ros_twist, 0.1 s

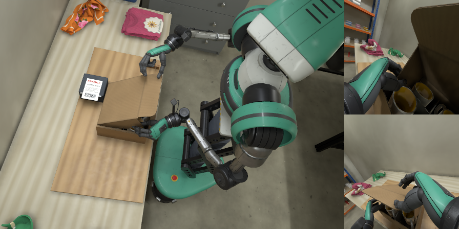R 372 -76 317, -1 79 -61, 98 14 16, 43, tips 16 19 124, 24 77 126, 6 77 125, -10 40 66, -21 39 59. L 397 107 152, 90 -8 -42, -20 -95 -23, 0, tips 17 -38 125, 25 -56 126, 6 -49 123, -10 -43 56, -22 -42 51. Base. Camera 394 569 1242, -12 -45 -88, -98 -11 19

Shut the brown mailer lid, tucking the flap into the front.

right_twist: {linear: {x: 0.022, y: -0.001, z: -0.112}, angular: {x: 0.26, y: -0.68, z: 0.06}}
right_gripper: {position: 0.046}
right_thumb: {thumb_x: 0.000, thumb_y: 0.000, thumb_z: 0.000}
right_index: {index_x: 0.000, index_y: 0.000, index_z: 0.000}
right_middle: {middle_x: 0.000, middle_y: 0.000, middle_z: 0.000}
right_ring: {ring_x: 0.000, ring_y: 0.000, ring_z: 0.000}
right_little: {little_x: 0.000, little_y: 0.000, little_z: 0.000}
left_twist: {linear: {x: 0.000, y: 0.000, z: 0.000}, angular: {x: 0.00, y: 0.00, z: 0.00}}
left_gripper: {position: 0.000}
left_thumb: {thumb_x: -0.010, thumb_y: -0.013, thumb_z: -0.007}
left_index: {index_x: 0.000, index_y: 0.000, index_z: 0.000}
left_middle: {middle_x: 0.006, middle_y: -0.016, middle_z: 0.006}
left_ring: {ring_x: 0.000, ring_y: 0.000, ring_z: 0.000}
left_little: {little_x: 0.000, little_y: 0.000, little_z: 0.000}
cmd_vel: {linear: {x: 0.000, y: 0.000}, angular: {z: 0.00}}
